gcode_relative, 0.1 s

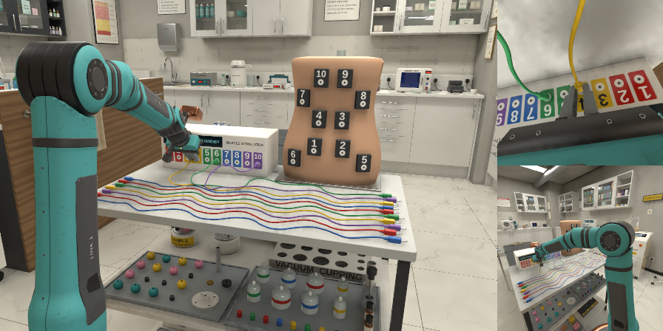R 813 -197 62, 65 -29 -70, 40 92 0, 12. Camera -531 -265 411, 96 -10 -27, -10 -100 0

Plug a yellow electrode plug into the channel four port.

G91 G1 X4.5 Y-1.7 Z0.1 A0.0 B0.0 C0.0 S0.0
